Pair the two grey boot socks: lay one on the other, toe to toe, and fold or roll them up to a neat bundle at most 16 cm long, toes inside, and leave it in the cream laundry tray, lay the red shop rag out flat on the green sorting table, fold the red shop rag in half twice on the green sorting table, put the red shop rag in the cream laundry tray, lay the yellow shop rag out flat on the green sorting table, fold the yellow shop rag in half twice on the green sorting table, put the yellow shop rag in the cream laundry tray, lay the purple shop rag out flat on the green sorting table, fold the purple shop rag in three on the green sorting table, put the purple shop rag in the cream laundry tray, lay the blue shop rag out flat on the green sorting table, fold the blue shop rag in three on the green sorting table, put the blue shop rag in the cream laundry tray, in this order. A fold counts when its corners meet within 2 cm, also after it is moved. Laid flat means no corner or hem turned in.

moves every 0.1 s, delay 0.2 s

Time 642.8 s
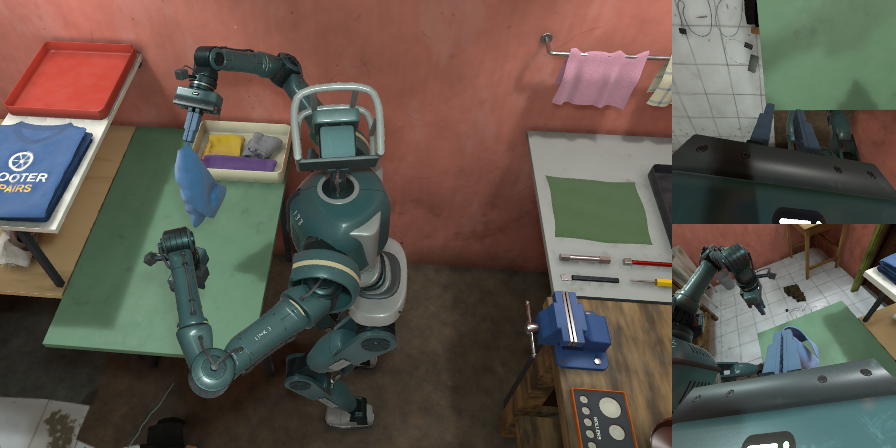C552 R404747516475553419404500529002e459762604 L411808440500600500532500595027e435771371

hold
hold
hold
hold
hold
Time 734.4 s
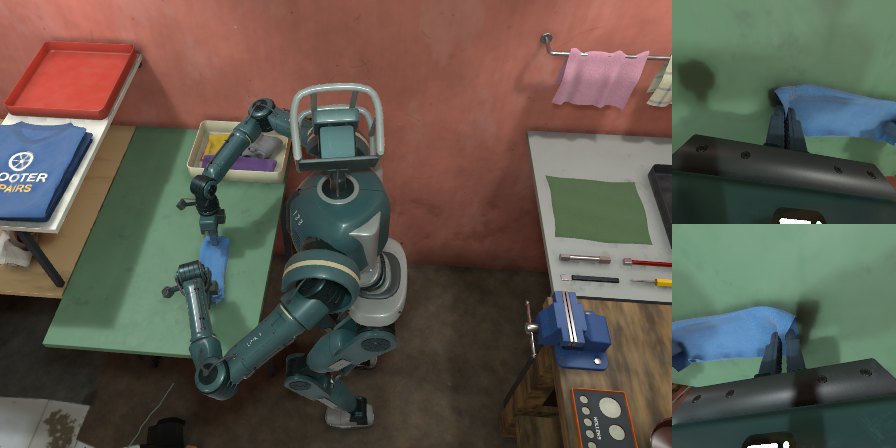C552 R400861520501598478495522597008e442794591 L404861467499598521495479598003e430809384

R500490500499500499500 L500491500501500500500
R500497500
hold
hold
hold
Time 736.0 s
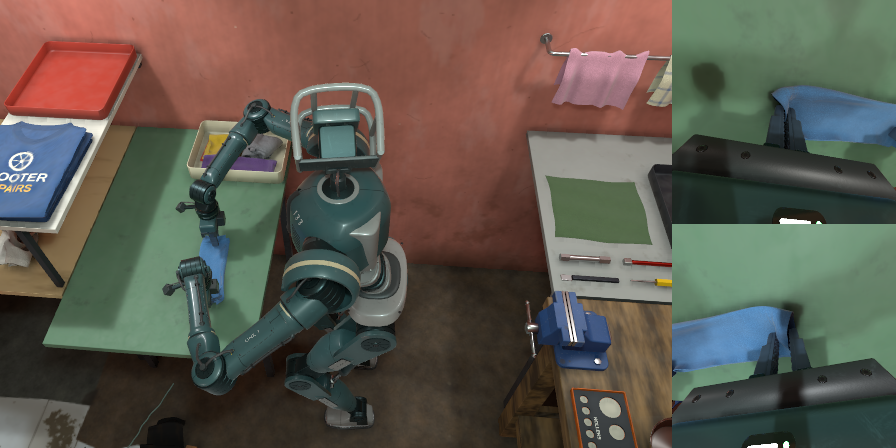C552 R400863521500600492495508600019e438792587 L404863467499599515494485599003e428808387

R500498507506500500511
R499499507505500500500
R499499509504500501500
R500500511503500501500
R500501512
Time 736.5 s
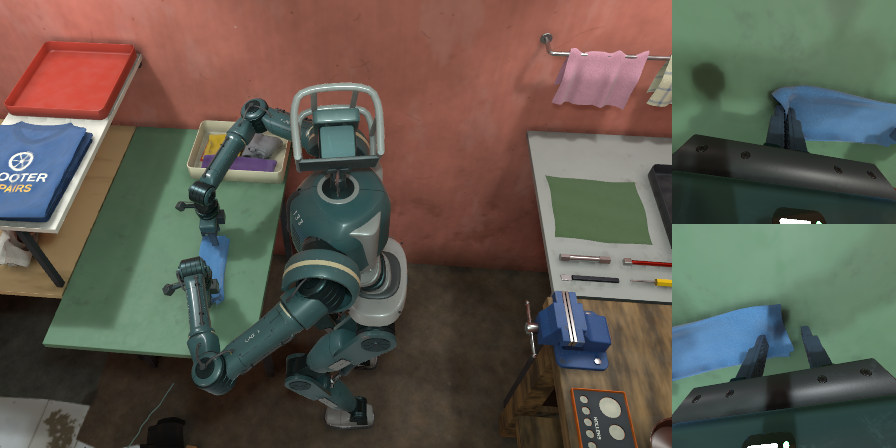C552 R400862525500600503496497600047e437790586 L404863467499599515494485599003e428808387

R500502512501500499500
R500502511
R500502509
R500501506
R500496500499500500500
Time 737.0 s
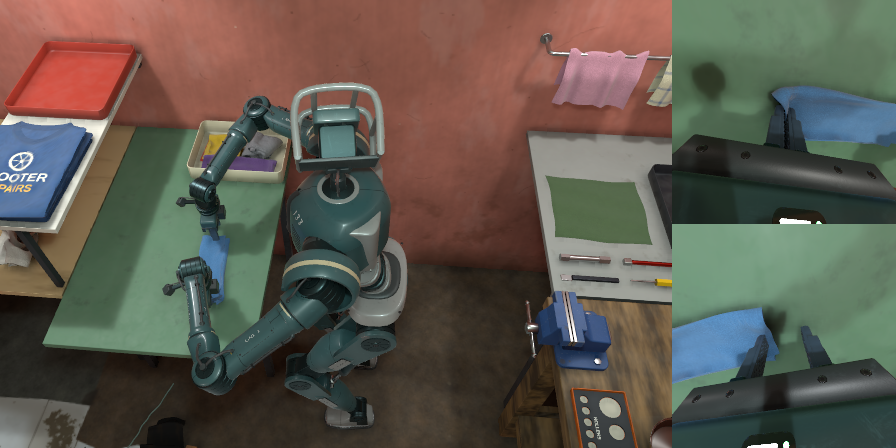C552 R400863531500600506496494600047e439789589 L404863467499599515494485599003e428809387

R500491494497500500500
R500486489495500500500
R500484487496500500500
R500489491498500500500
R500496497499500500500
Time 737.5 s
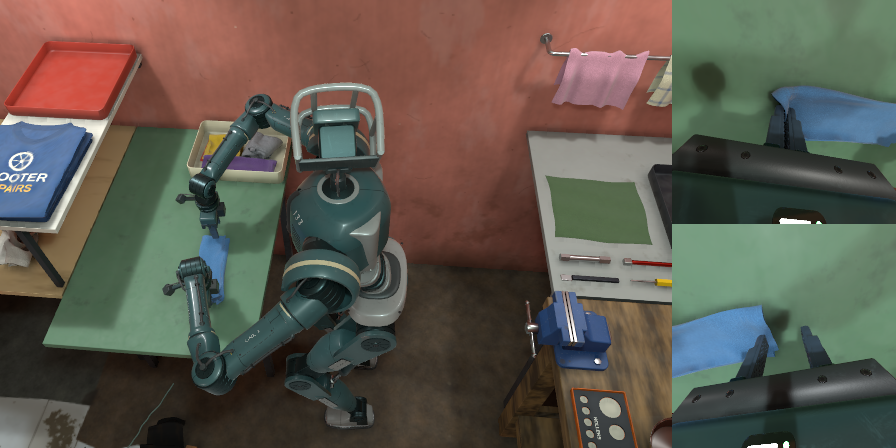C552 R400859530500600502496498600047e440789590 L404863467499599515494485599003e428809387

hold
hold
R499510490496500500503
R498520483492500500500e498510496
R499523487494500500500
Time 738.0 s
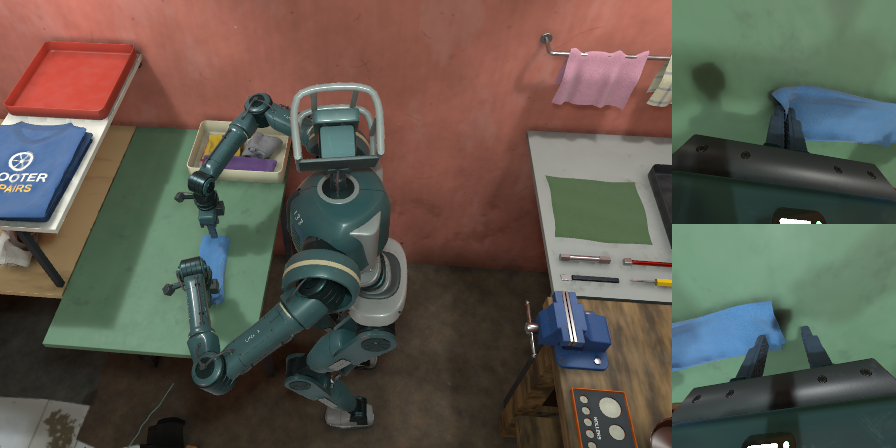C552 R400857528500600500496500600047e440788590 L404863467499599515494485599003e428809387

R500518495498500500497
R500511499
R499505499499500500497
hold
R500505497498500500497
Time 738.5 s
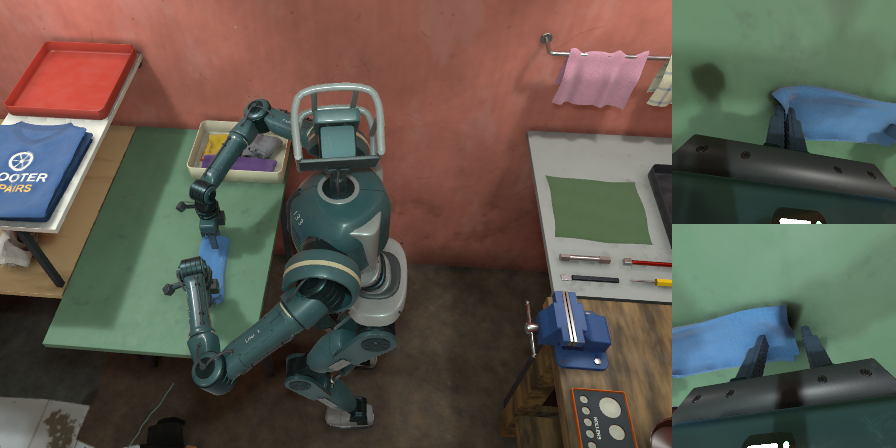C552 R400865523500600493496507600047e439792588 L404863467499599515494485599003e428808387

R500505496
R500504494498499500496
R500504494497499500500
R500504494497499500496
R500504494
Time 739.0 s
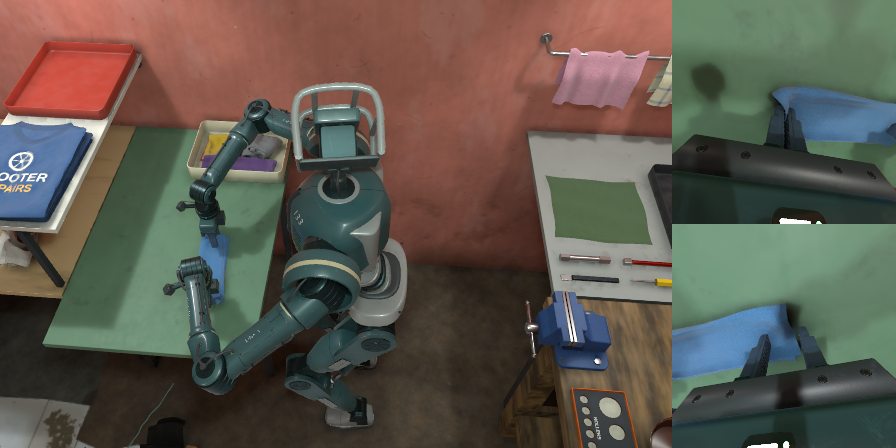C552 R400865523500600494496506600039e439792588 L404863467499599514494485599003e428809387

R501504493497499499496
hold
R501504494497500500496
R501504493496500500500
R501504493496499500496
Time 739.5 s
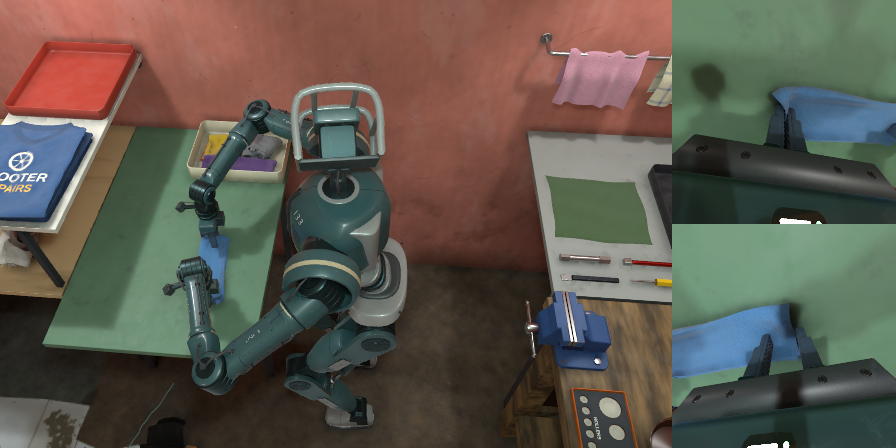C552 R399865523500600492496508600034e439792588 L404863467499599515494485599003e428809387

hold
R501504494497499499497
R501504493
R501504493496500500496
hold
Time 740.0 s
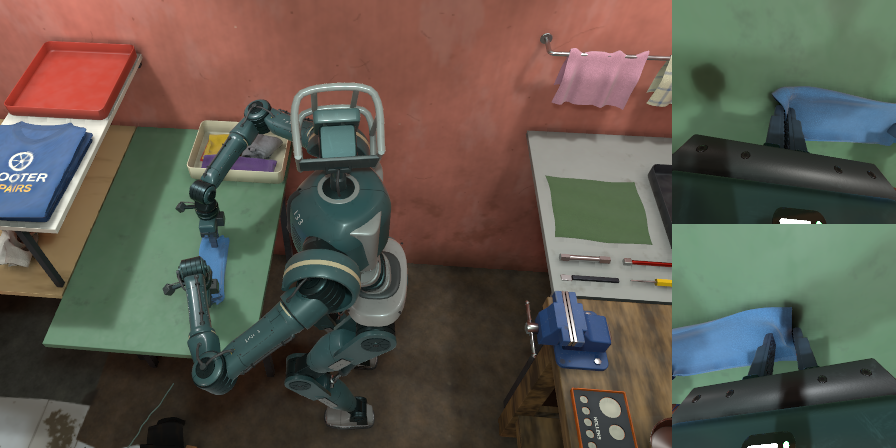C552 R399865522500600490496510599026e439793588 L404863467499599514494485599003e428809387

R501505494496499500496
R501505493496499499500
R501505493496499499496
R501505493496500500500
R502505493496500500496
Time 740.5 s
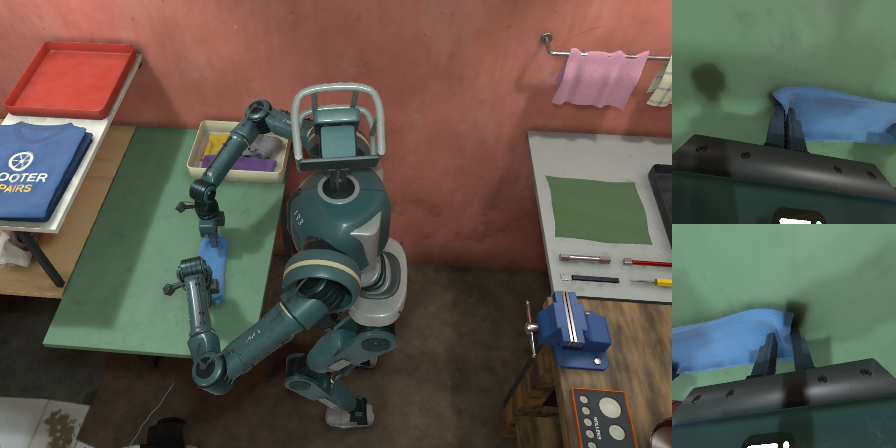C552 R399864521500599488496512599021e439793588 L404863467499599514494485599003e428809387

R502505493495499499500
R502505493495499499495
R502505493495499500500
R501505493495499500497
R502505492
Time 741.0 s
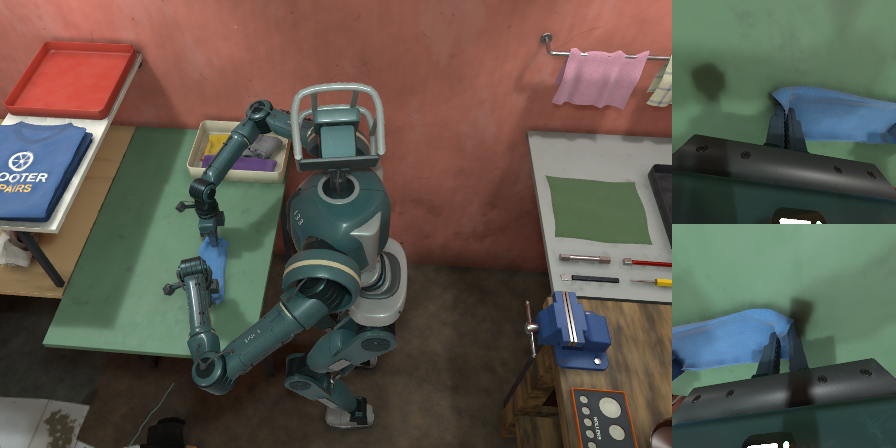C552 R399864520500599484496516599012e440794589 L404863467499599514494485599003e428809387

R501505493497500499497
hold
R502505498
hold
hold
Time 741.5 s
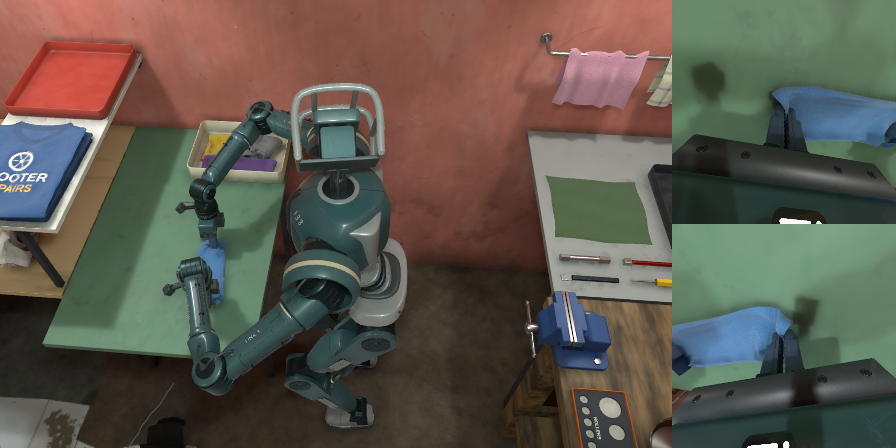C552 R399864518501598479496521598005e440795589 L404863467499599515494485599003e428809387

R502504499
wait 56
R502498500501499499500 L499497499502500500500
R502489501502498499500 L498492498505500500500
R501477502499498500500 L498481498507500500500
R500469502496499500495 L499472499507500500500
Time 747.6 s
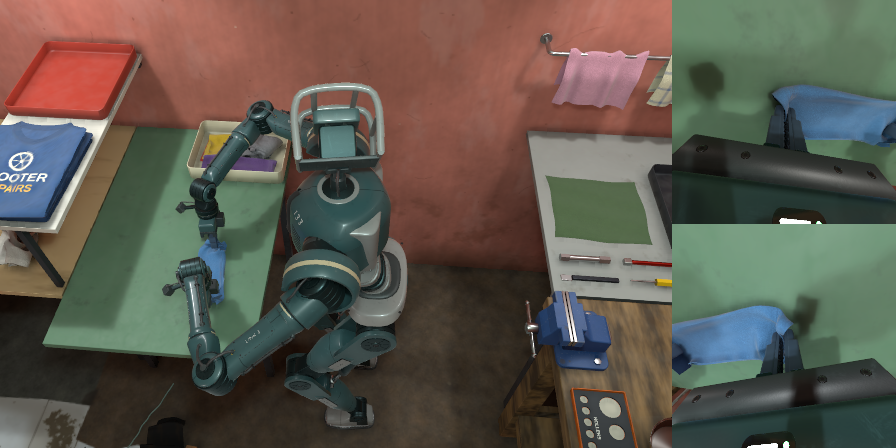C552 R400864518501598480495520598005e441795589 L404862467499599516494483598003e428808387

R500478502496500500500 L500478500
R500492501
hold
hold
L500500499
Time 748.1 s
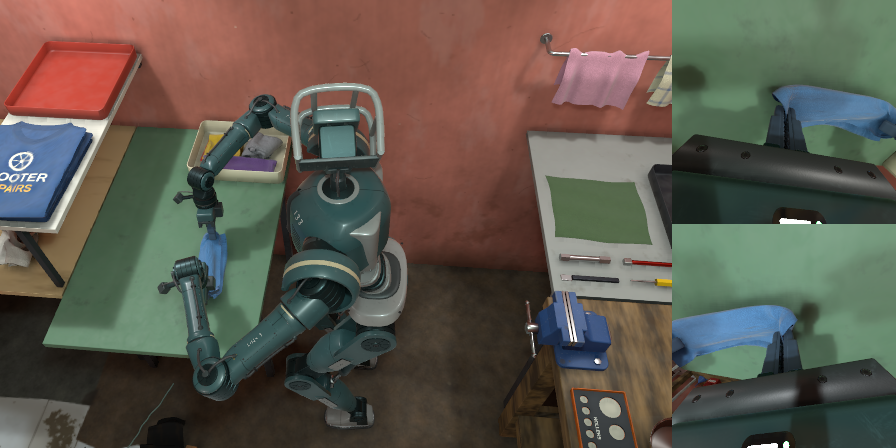C552 R400854518501597476494524597003e442791592 L404854466499597524494476597003e430806382

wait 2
R500477497500504500500e498486500 L495477496501503500500
R500456494500507500500 L489456493501506500500
R500457491501508500500 L486456490500508500500
R500472490501509499500 L485471489500510499500
R499482487500511500500 L482482488500511500500
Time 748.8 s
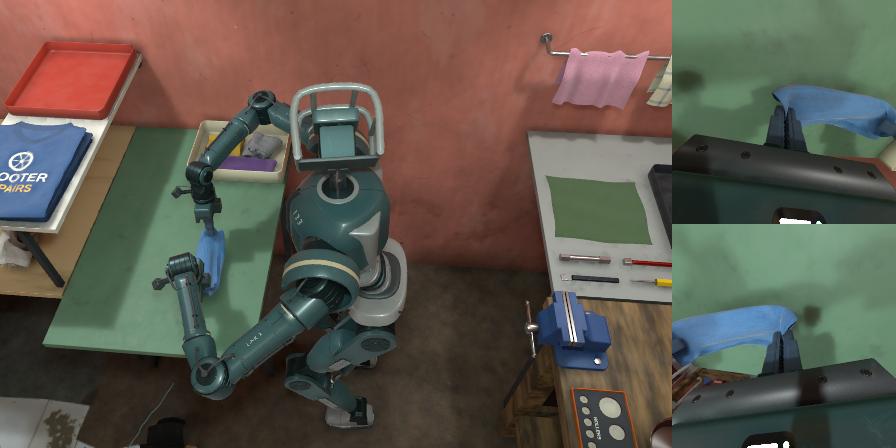C552 R400845517500597475499525597003e442786592 L401844465499597525498475597003e429801382

R499486485500512500500 L480486487500511500500
R498489484500512500500 L478489486499512500500
R497491483500512500500 L476491485499512500500
R497494482500513500500 L476494485500512500500
R497495481501513500500 L476495486500512500500
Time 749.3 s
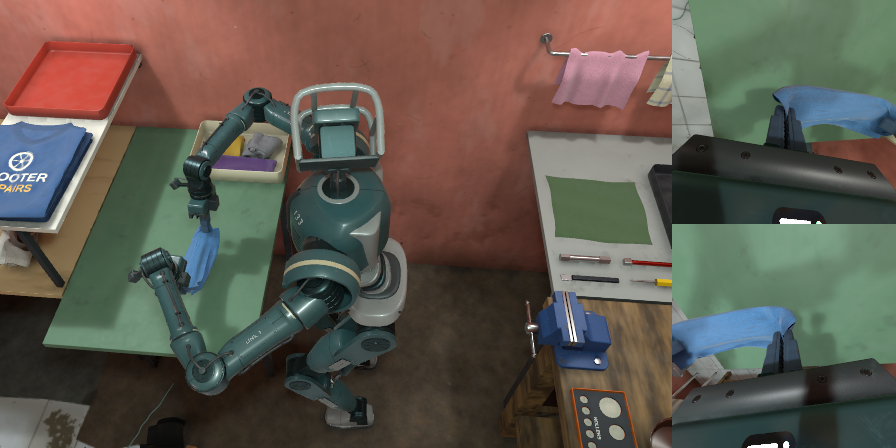C552 R400834510496597476517525595003e438781588 L392834458505597524517475595003e427796382

R497497481501512500500 L477497487500512501500
R497499482500512500500 L477498489499512501500
R498500483500513500500e491494485 L478499491499512501500
R498501483500513500500 L479500491500512500500e492493511
R497501483500512500500 L479501492500511500500
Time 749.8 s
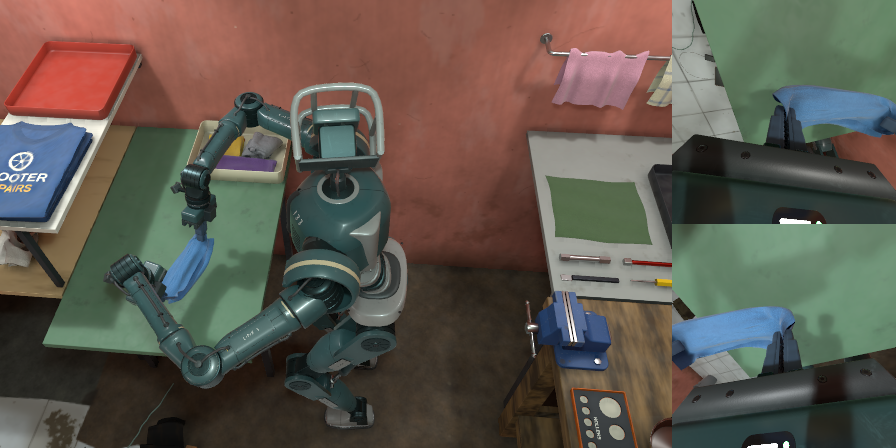C552 R398831500490597477537524590003e433780581 L379831451510597523538475589003e424794385

R496501483500512500500 L479500493500511501500
R496502484500513500500 L479501494499512501500
R497501483501513500500 L479499494500512501500
R496501483501512500500 L479500495500512500500
R496501484500511500500 L481500496500511500500
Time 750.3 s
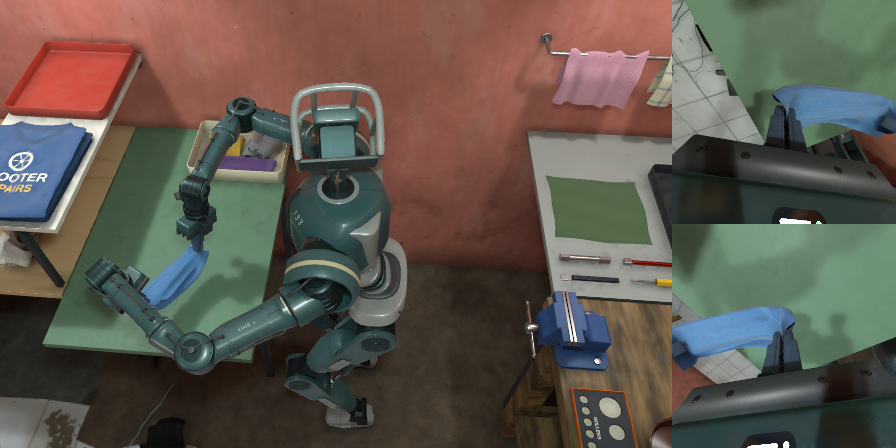C552 R396831490486597480556525579003e428778572 L368831447515597520556475579003e420791392

R498501490500507500500 L488500498499507501500
hold
R501500500500501499500 L499500499
hold
L499500500500500500500
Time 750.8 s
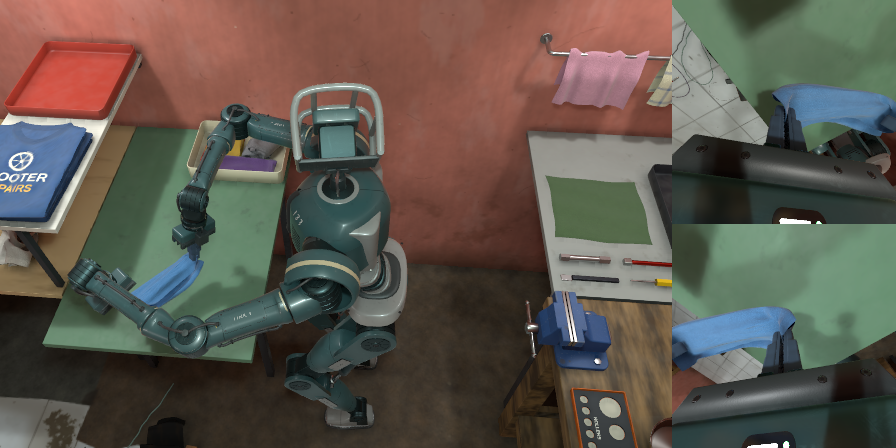C552 R395831484483597483567525570003e425777565 L361831446517597517568475570003e416789400

hold
hold
hold
L500500499 B500499495
B500498486
B500496475
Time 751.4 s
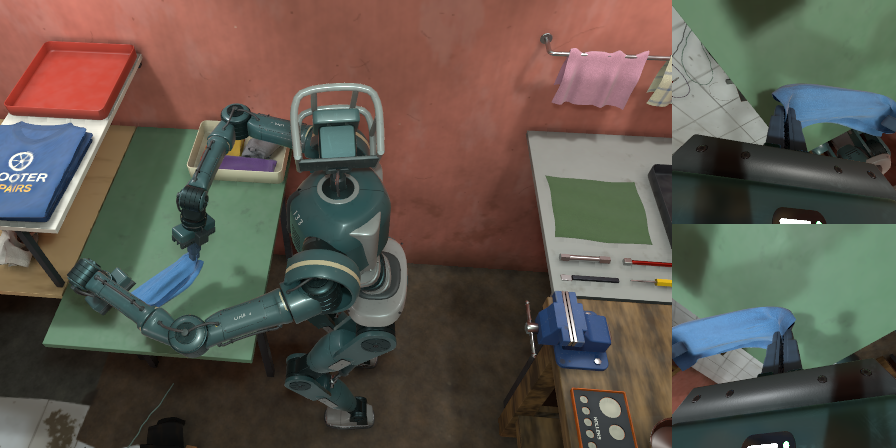C552 R395831484483597482568525569003e425777565 L360831446517597518568475569003e416789400

B500495465
B500493456
B500492447
B500491440
B500490433
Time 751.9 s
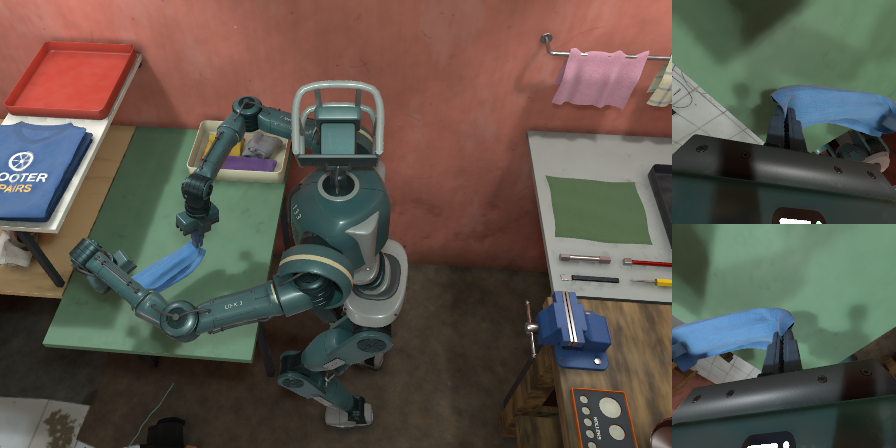C552 R396831497481597484574525562003e435777575 L358831463519597516574475562003e409789412

R501501500 B500489428
B499488423
B499487420
B499487419
B500488419
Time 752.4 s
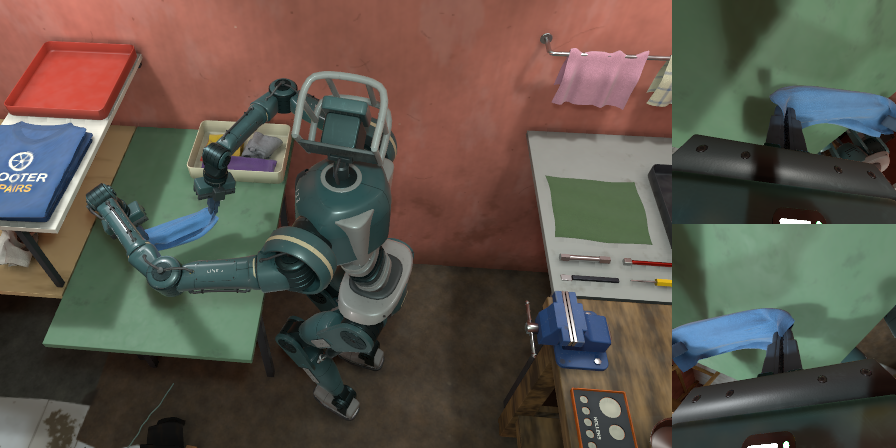C552 R404831530478597489588525542003e461777595 L358831506523597510588475542003e395789444

B500488420
B500488422
B499488425
B499489430
B500491437
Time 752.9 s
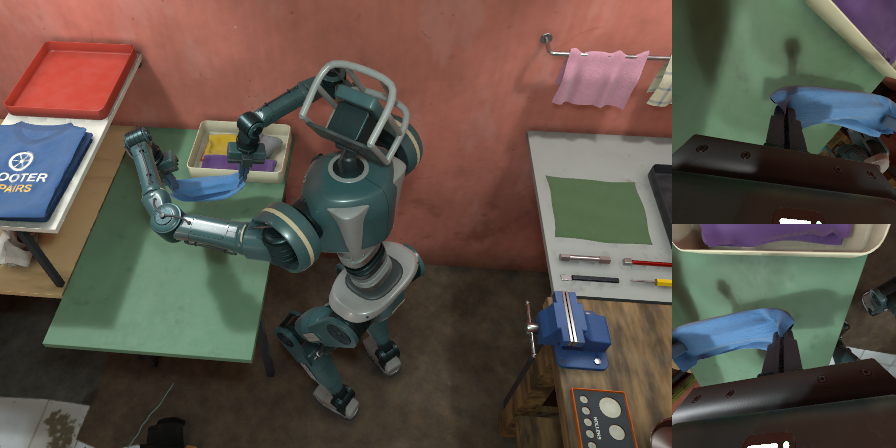C552 R424831564476597496596525514003e498777610 L374831555525597503596475514003e390789485

B500492444
B500493452
B500494461
B500495471
B500497481
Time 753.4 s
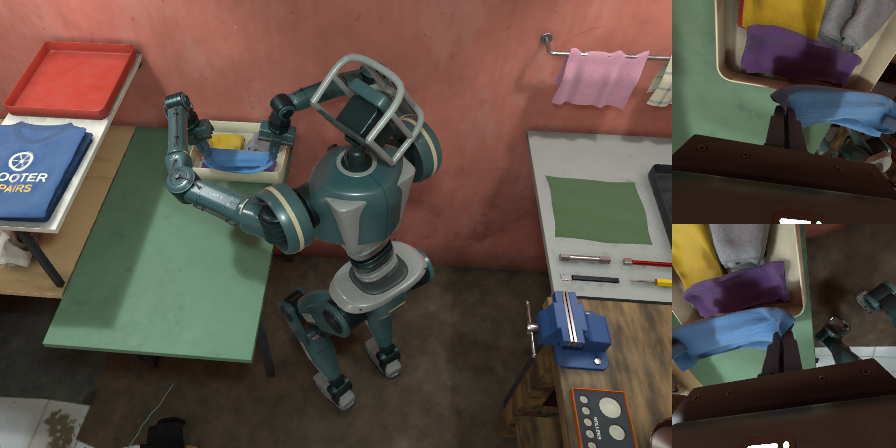C552 R446831586475597502597525492003e528777614 L394831588525597497597475492003e395789516

B500499491
hold
hold
hold
hold
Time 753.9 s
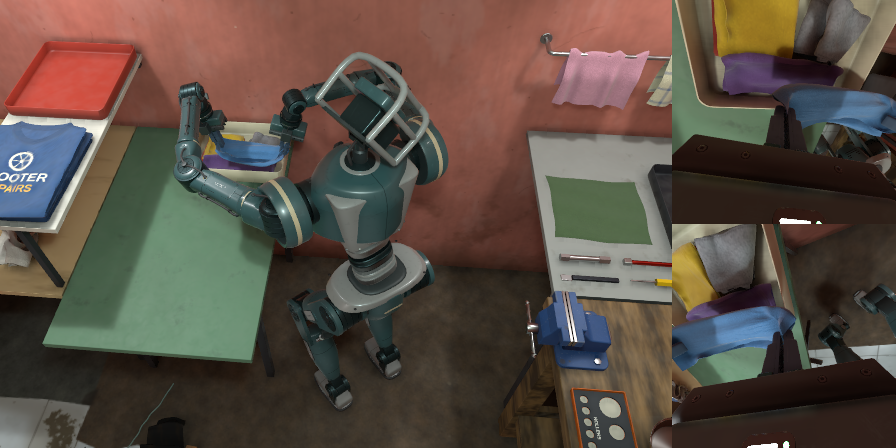C552 R453831591476597503596525486003e536777614 L401831597524597496596475486003e397789525

R483502511503499498500 L485502508503499502500
R466504521506498495500 L471504516507497503500
R464508521506498493500 L469507516508497504500
R472512515506498494500 L475511511508497505500
R480519509506499495500 L482519507507498505500
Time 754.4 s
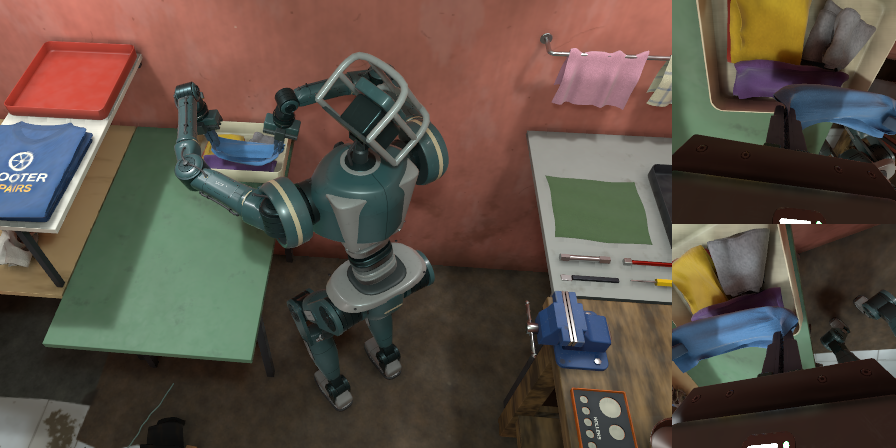C552 R446832595479597507597522488003e529777611 L395832600522597501597478487003e398788526

R486525505505499496500 L486525504506499504500
R492519503503499497500 L492519502
R497507501501500499500
hold
R501500500
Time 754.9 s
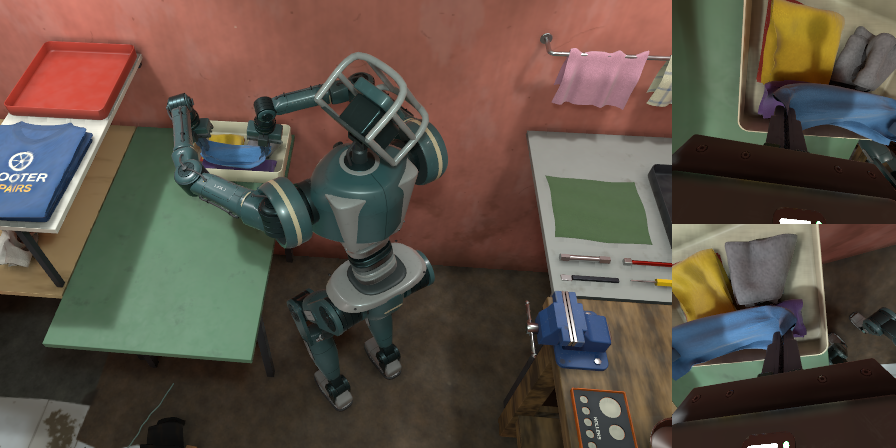C552 R436841599487598515599514492003e516780604 L386841603516598512598486488003e397792524

hold
hold
R500514496500500497500 L499514496501499503500
R500527493499501494500e487510491 L498528493501499506500
R499531496499501493500 L498532496501499507500
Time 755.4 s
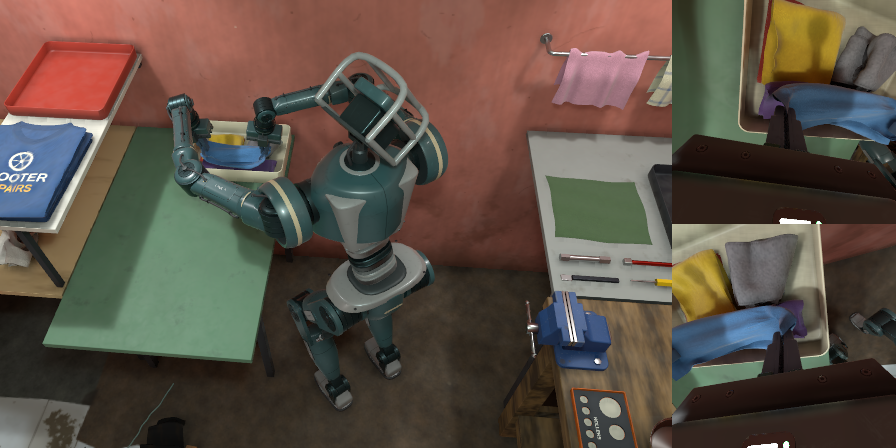C552 R436841600487598515599514492003e516780604 L386841603516598512598486488003e397792524

R500525502499501494500 L500525502501499507500
R501515502500501496500 L501515503500499505500
R501505501500500498500
hold
hold
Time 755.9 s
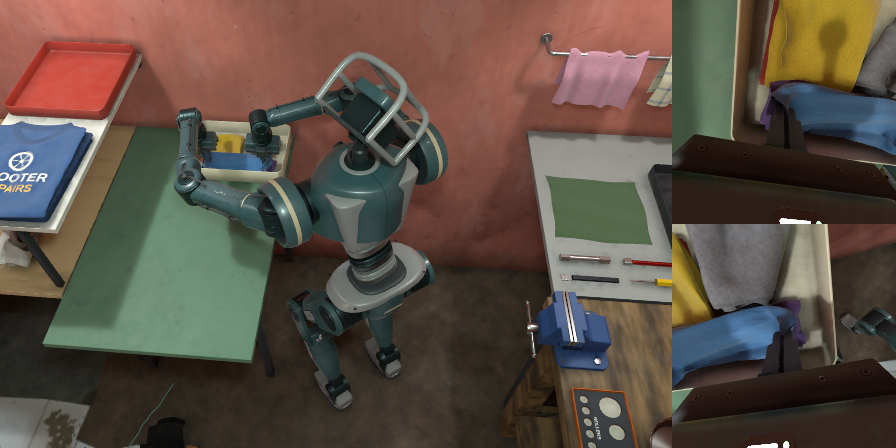C552 R436854599497599514599504490003e510786599 L386854602505599514599496489003e397798521

R500500500
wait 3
R500508502500501498500 L500506502500500502500
R500514503500501496500 L500511503501500504500
R501511502 L500510502
hold
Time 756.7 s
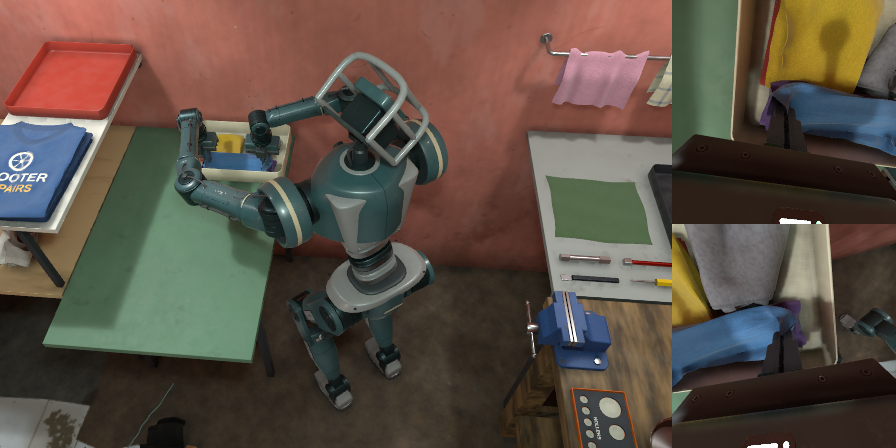C552 R436855599499599514599503490003e509787599 L386854603504599514599497490003e397798521

R500500500
hold
hold
hold
hold
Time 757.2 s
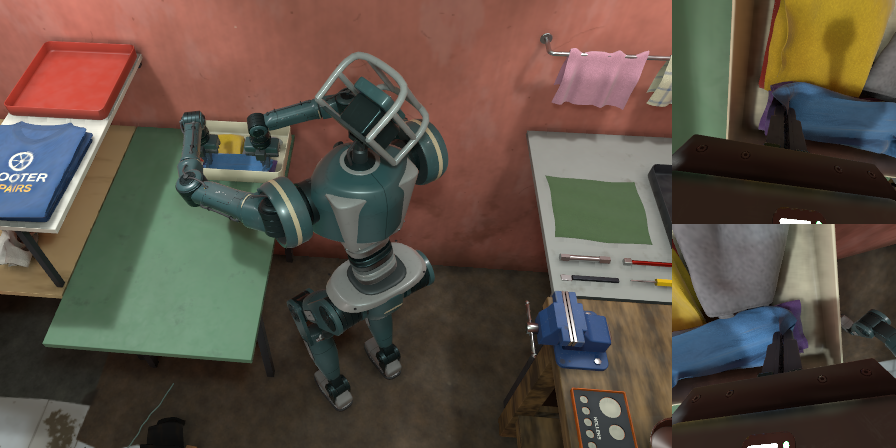C552 R436858600501599514599500490003e508789597 L386857603502599514599500490003e397799521

R501500500500500499510 L499500500500500501510
R502500500500500498506 L498500501500499502505
R502500500499500497500 L498500501500499503500
R502500500499501497500 L498500500500500503500
R502500499500501498503 L498500500500500502504
R502500499500500498507 L498500500500500502507
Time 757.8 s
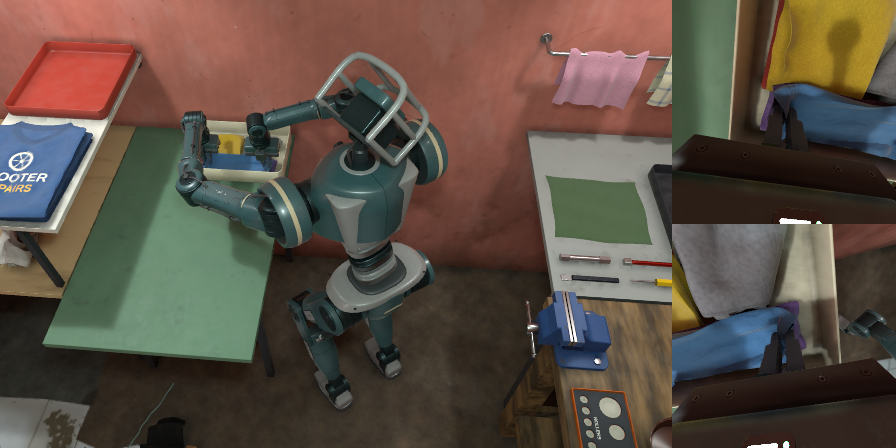C552 R437858600504599513599497490007e508789597 L385857603499599514600503491006e397799521

R502500500500500498500 L498500500500500503500
R502500500500500498503 L498500500500500503504
R502500500500500497500 L498499500501499502500
R502500500500500497504 L498499501501499502503
R502500500500501498500 L498500500500500502500
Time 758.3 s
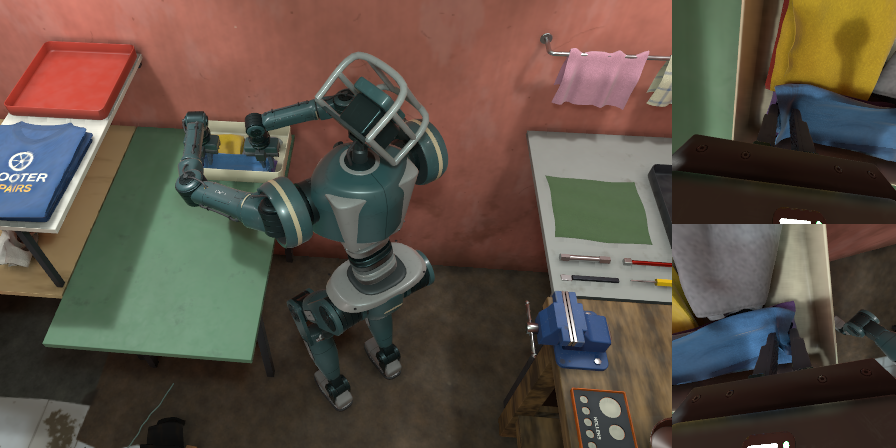C552 R438858599508599513599493489017e506789596 L384857603494599514599507491017e397799521

R502500500499501498503 L498500501500500502504
R502500500499500498500 L498500500500500502500e499497500
R502499499500500498504 L498500500500500503503e499497500
R502499500500500497500 L498500500500499503500e499497499
R502499500 L498500500
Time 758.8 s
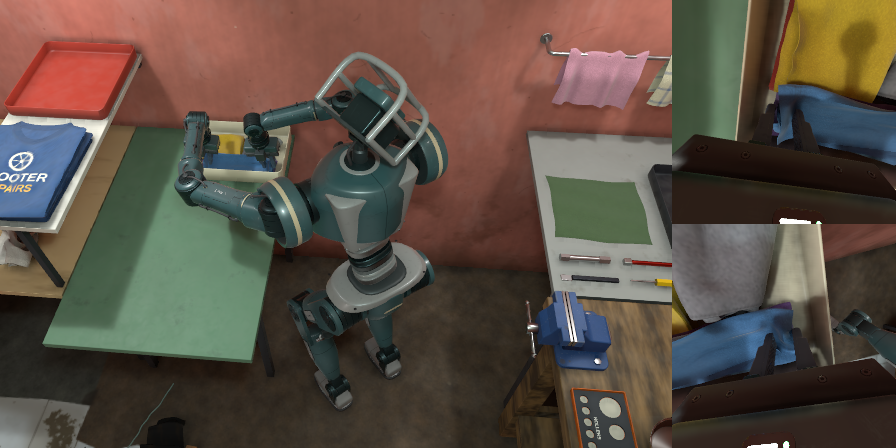C552 R439858599512598512599489489028e505789595 L383857603490598515599511491027e397798520

L499500500500500501500
hold
hold
hold
R501498500 L499498500
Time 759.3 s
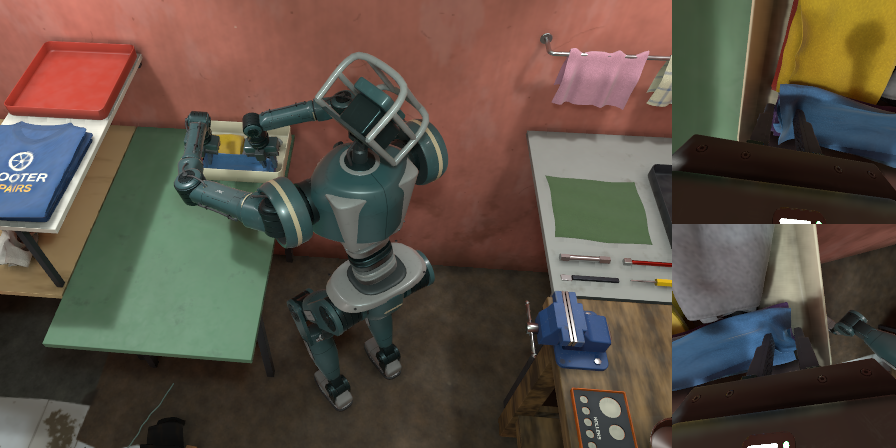C552 R439858599515598512598487489028e505789594 L382857603487598515599514492027e396798520

R502496500500501499497 L498495500
R503495500 L497494501
R503495500500500500500 L497495501500500500497
R503495500 L498495501
R502495500 L498495500
R502496499499500500500 L498496500
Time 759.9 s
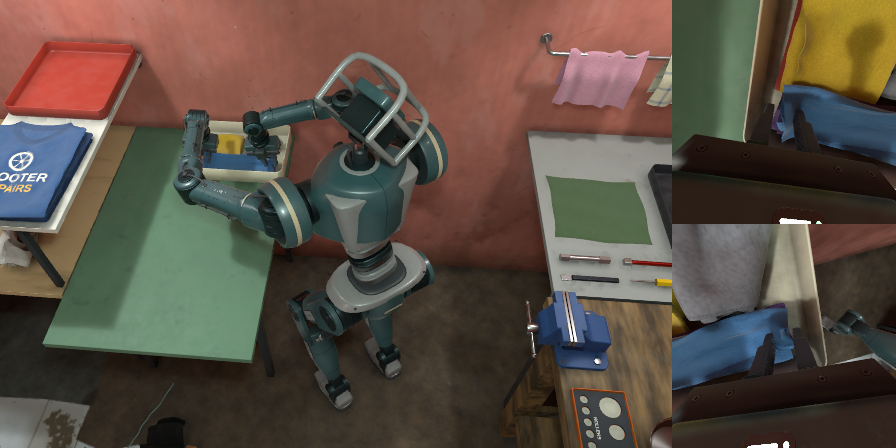C552 R440856599515598512598486488025e505788595 L381855604487598515599514492024e396797521

R502496499 L497496500499500500500
R502495500499500500497 L498495500
R502493501499500500500 L499493500498500500500
R501488501495500503500e507492507 L499489500495500498500
R500483501491500506506 L501485502490500496503
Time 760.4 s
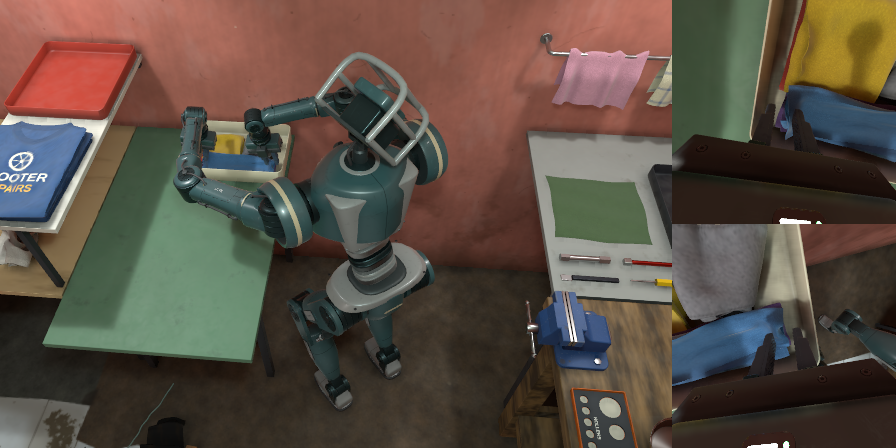C552 R441853599515598511598486488023e507787596 L380852604487598514599514492024e396795521

R499477502488500508500 L502479502487500495500
R499474502488500508500 L503476502486500494500
R499480502492500506500 L502482501491500496500
hold
L499500499
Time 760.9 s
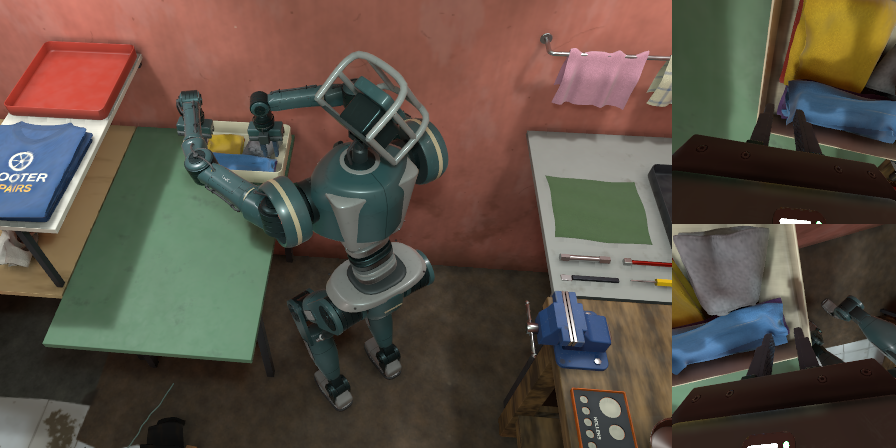C552 R441843600505600495599495490028e513783602 L380843604495600496599505490027e405788534

L499500500
R500500500
hold
hold
R499501500500493500500 L500501500500506499500
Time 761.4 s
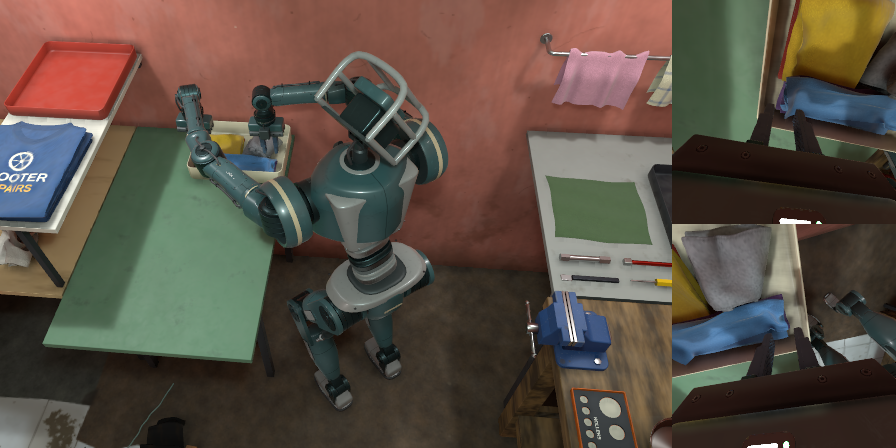C552 R441841600503600493599497490028e514783603 L381841604496600494599504490027e408787537

R499501501500486501497 L500501500500511499497
R499502501500484501500 L500502499500513499500
R498502501501484501500 L500502499501514499500
R498502500501483501500 L500502499501514499500
R498501500500483501500 L500502499501513499500
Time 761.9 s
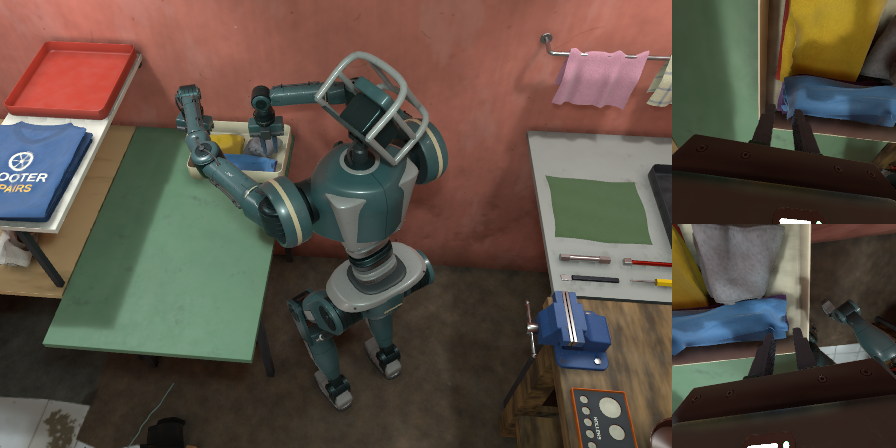C552 R441842600503600493600498506025e514783603 L381842604496600494597503477024e407787536

R498501501500484501500 L500502500500513499500
R498502501501484500497 L500502500500514499497
R498502501501484500500e498496498 L500501500500514499500
R498502501500484501497 L500501499501513499500
R499501501500484501500 L500501499501513499500
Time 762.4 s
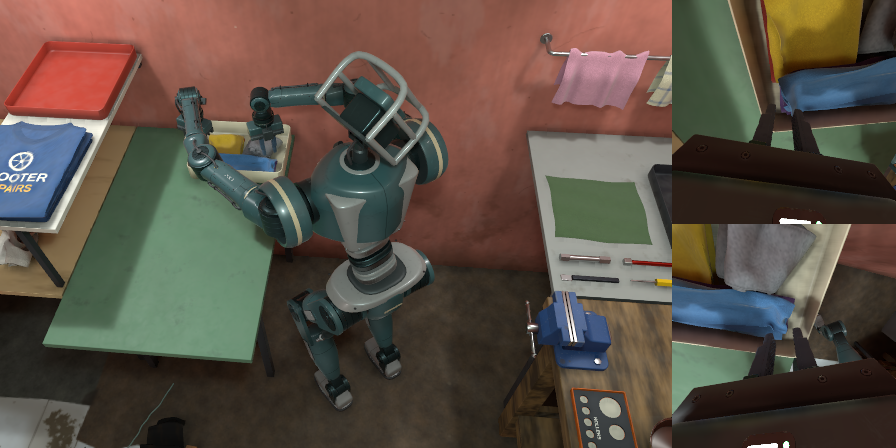C552 R440843601503600496593499536024e513784602 L381843604496600496588501453021e406788535

R499501500500484501500 L500502499501513499500
R498502500501484501500 L500502500500514499500
R498502501501484501500 L500502500500514499497
R498502501500484501500 L500501500501513499500
R498501501500484501496 L500501499501513499500e496498497
